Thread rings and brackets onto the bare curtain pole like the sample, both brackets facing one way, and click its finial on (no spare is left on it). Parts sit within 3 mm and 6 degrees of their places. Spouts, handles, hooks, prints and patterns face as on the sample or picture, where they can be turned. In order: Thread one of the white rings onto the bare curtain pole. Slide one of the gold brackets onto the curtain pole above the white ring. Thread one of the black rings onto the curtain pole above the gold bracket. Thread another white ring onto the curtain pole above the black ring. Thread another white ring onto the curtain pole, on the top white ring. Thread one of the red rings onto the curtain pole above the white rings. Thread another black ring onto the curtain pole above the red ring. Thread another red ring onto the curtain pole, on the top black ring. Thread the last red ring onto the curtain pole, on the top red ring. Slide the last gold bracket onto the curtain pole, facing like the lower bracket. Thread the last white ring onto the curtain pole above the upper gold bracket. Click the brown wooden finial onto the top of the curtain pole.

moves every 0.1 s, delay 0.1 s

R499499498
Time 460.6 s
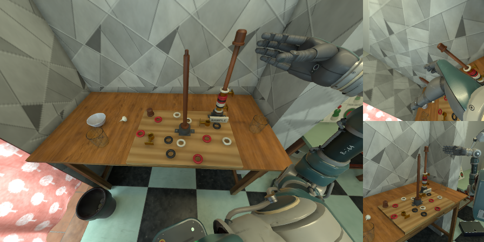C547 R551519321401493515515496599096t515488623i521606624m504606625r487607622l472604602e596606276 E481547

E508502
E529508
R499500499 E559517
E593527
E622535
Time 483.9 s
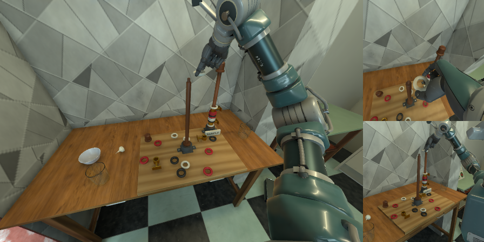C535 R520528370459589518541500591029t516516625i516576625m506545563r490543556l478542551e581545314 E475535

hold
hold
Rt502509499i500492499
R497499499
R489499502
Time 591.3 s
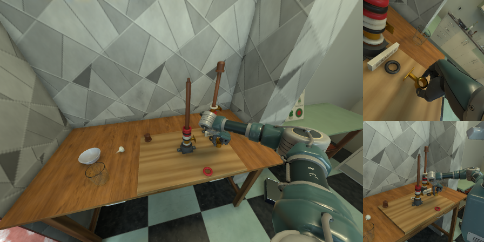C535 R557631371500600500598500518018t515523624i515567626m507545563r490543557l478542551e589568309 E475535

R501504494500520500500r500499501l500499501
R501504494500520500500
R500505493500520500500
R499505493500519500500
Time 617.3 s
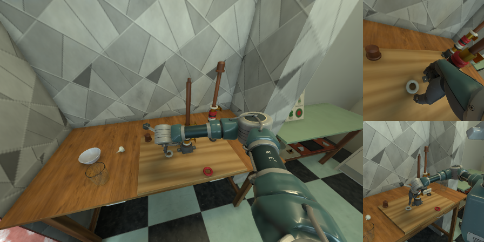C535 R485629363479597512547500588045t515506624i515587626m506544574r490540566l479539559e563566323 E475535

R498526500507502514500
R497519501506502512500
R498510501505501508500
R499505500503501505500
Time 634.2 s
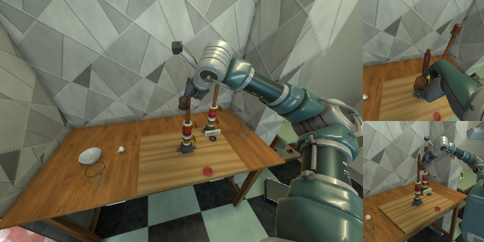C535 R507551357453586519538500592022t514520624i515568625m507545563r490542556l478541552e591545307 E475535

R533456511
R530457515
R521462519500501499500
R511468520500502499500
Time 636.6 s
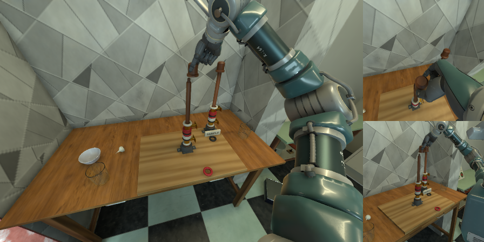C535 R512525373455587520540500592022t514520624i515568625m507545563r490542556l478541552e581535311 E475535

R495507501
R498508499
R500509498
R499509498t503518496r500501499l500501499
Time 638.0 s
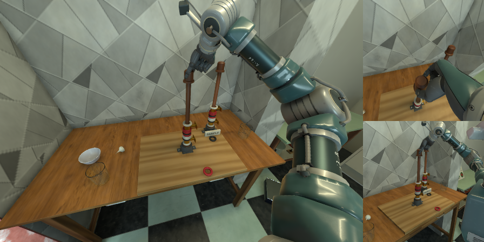C535 R510532374454587520540500591021t516520624i515568625m507545563r490543556l478542551e582538311 E475535

R499503498t503535488i506467486
R500505499t503535488r499501500
R500507499i502466486
R499510499
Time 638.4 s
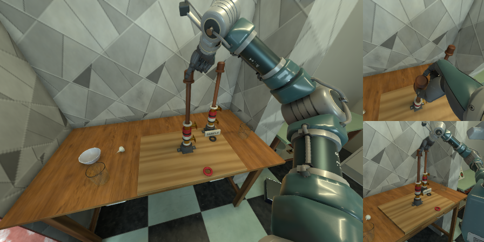C535 R510532374454586520540500592020t515521624i516568625m507545563r490543557l479541551e583538311 E475535

R499512499
R499513500
R499514501
R498515501
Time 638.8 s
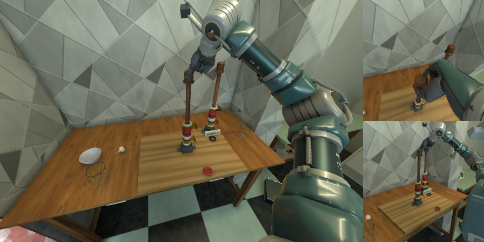C535 R510533375453586521540499592020t517522624i517569626m507545563r490543557l478541551e584539311 E475535

hold
R498515502
R498515502
hold
R498514502
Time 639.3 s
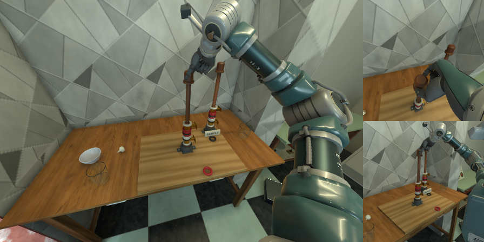C535 R510533375453586522540499592020t518522624i517569626m507545563r490543557l478541551e584539312 E475535

R498509502
R497503501
R497500501
R497498500
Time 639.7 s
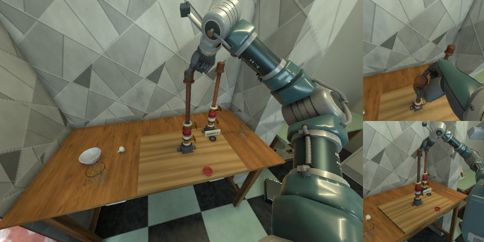C535 R510532375454586521540500592020t517522624i517569626m507545563r490543557l478541551e583539311 E475535

R498497498
R499496497
R500496497
R500496497
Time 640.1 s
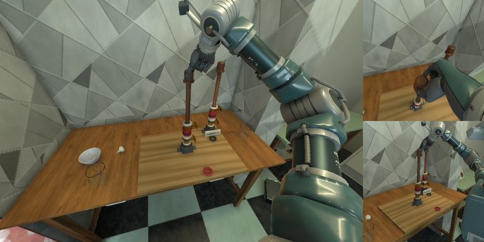C536 R510532374455587520540500591020t514522624i516569626m507545563r490543557l478541551e582538311 E475535

Rt506534488i505465485r500500499l500501499
R499496498
hold
hold
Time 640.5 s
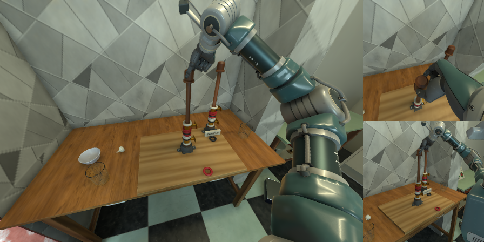C536 R510531374455587520540500591020t515522624i514569626m507545563r490543556l478542551e582537311 E475535

hold
R500499497
R500500497
R500500498
R500500498
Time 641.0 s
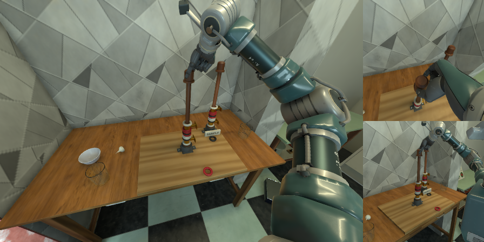C536 R510532374455587520540500591020t515522624i514569626m507545563r490543556l478542551e582538311 E475535

R499500498
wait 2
Rt503518496i503482495
R500499498t499500500i500499500
Rt500499500i500501500
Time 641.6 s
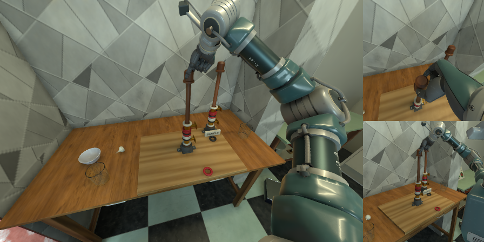C535 R510532374454587520540500591021t515521624i515569626m507545563r490543556l478542551e582538311 E475535

Rt500499500i500502500
Rt500499500i500502500
Rt500498500i500502500
Rt500493500i500508500m500499504r500498504l500498503
R500498498t500490500i500512500m500500506r500499504l500499503
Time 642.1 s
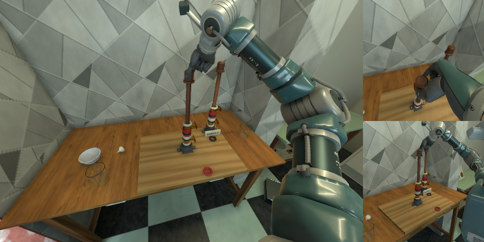C535 R510532374454587520540500591025t515518624i514573626m507544563r490543556l478542551e582538311 E475535

R504496496t501486500i501515500m500500506r500498507l501498506
R510493493t501491500m500500506r500500504l501499502
R520489489t500495500m500499505r500500504l501498504
R529486485r500500502l501499503
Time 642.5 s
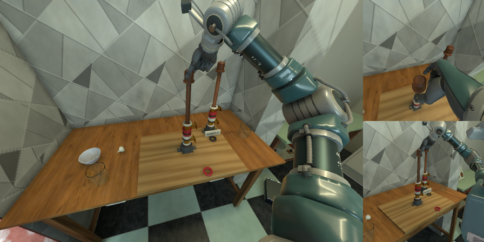C535 R512530373455587520540500591045t515506625i515587626m507544570r490541562l478540556e584538310 E475535

R537485482m500500502r500500502l500499504
R539486481r500500502l500500502
R536488482
R530490485r500499501
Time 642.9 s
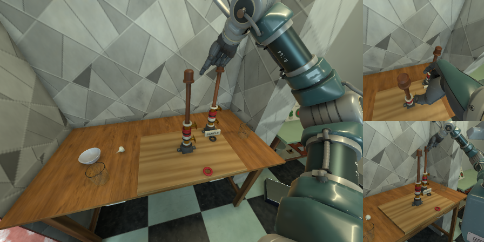C535 R527525367454587520540500591047t515505625i515589626m507543574r490541565l478539559e592539304 E475535

R521492489r500499501
R514495492
R507498495m500500501
hold
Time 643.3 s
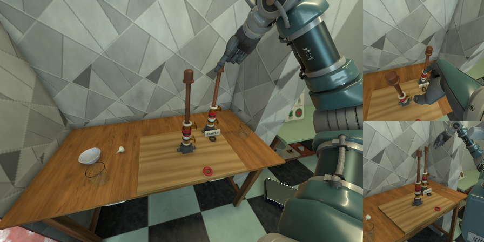C535 R537522362454587520540500592047t515505625i515589626m507544574r490540566l478539559e597541300 E475535

hold
hold
hold
hold
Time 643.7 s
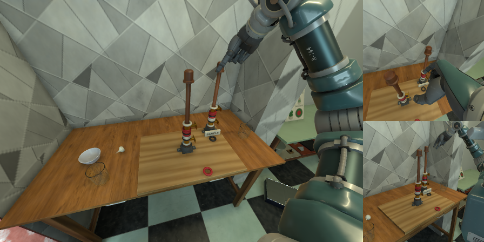C535 R537522362454587520540500592047t515505625i515589626m507543575r490540566l478539559e597541300 E475535

hold
hold
hold
hold
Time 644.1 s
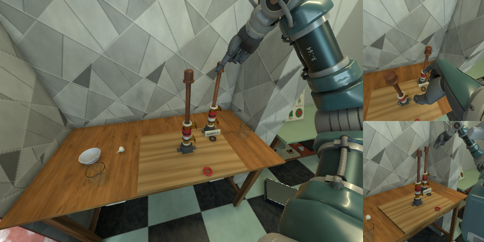C535 R537522362454587520540500592047t515505625i515589626m507544575r490540566l478539559e597541300 E475535

done
